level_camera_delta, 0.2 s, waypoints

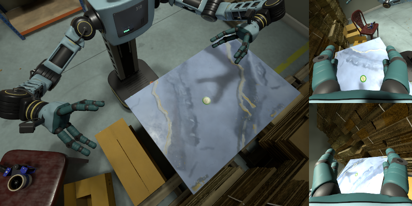R -155 414 94, 96 6 -27, -25 61 -75, 112, tips 19 -66 131, 19 66 131, -19 66 131, -19 -66 131. L 299 488 432, -74 41 -52, -43 30 85, 112, tips 19 66 131, 19 -66 131, -19 -66 131, -19 66 131. Camera 1573, 3 93 37, 100 -3 0

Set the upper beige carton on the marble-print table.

R408639411545525472500i500500500r500500500 L500500500500500500500
